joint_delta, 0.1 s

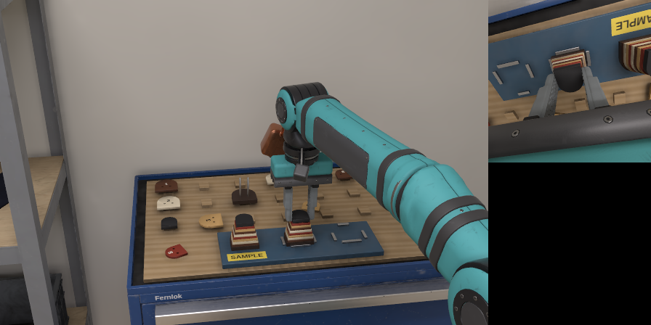R joints -36 -9 99 0 89 13, 473 294 87, 0 0 -100, -39 92 0, 34. Base. Camera -551 118 705, 86 24 -44, 27 -96 -1

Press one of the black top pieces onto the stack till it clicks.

R500500496500505500466 B500500500
